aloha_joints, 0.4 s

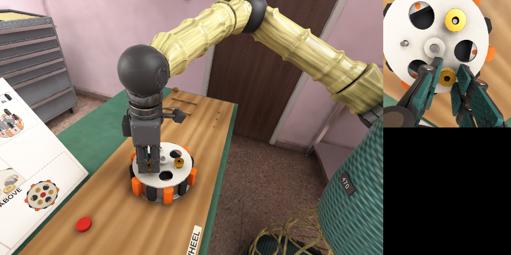R joints 112 18 75 100 110 80 -127, 678 110 109, -1 0 -100, -42 91 0, 24. Torso joints 511. Camera 518 389 463, 18 -78 -60, -95 -30 10
[1.947, 0.307, 1.317, 1.739, 1.914, 1.388, -2.219, 0.22, 0.511]

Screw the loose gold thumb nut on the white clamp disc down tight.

[2.028, 0.282, 1.218, 1.738, 1.991, 1.308, -1.402, 0.00, 0.511]
